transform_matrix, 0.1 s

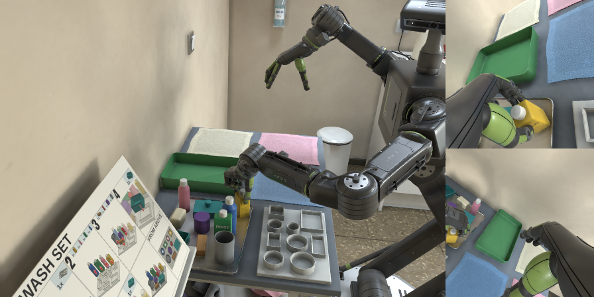R 426 27 393, 0 0 -100, 100 0 0, 96, tips 15 -12 123, 21 106 124, 4 106 125, -13 107 122, -28 104 102. L 536 192 79, -1 -1 -100, -51 86 0, 36, tips 15 -20 124, 23 -72 126, 6 -71 125, -10 -40 66, -21 -39 60. Base. Camera 422 1255 818, 15 -87 -47, -99 -17 1
right matrix: 0.000 1.000 -0.002 0.426 1.000 0.000 -0.002 0.027 -0.002 -0.002 -1.000 0.393; gripper: 0.096; thumb: 0.015 -0.012 0.123; index: 0.021 0.106 0.124; middle: 0.004 0.106 0.125; ring: -0.013 0.107 0.122; little: -0.028 0.104 0.102
left matrix: -0.858 -0.514 -0.006 0.536 -0.514 0.858 -0.009 0.192 0.010 -0.005 -1.000 0.079; gripper: 0.036; thumb: 0.015 -0.020 0.124; index: 0.023 -0.072 0.126; middle: 0.006 -0.071 0.125; ring: -0.010 -0.040 0.066; little: -0.021 -0.039 0.060
base: 0.000 0.000 0.000

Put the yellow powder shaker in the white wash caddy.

right matrix: 0.000 1.000 -0.002 0.426 1.000 0.000 -0.003 0.027 -0.003 -0.002 -1.000 0.393
left gripper: 0.021; thumb: 0.015 -0.019 0.124; index: 0.023 -0.068 0.126; middle: 0.006 -0.070 0.125; little: -0.021 -0.039 0.059
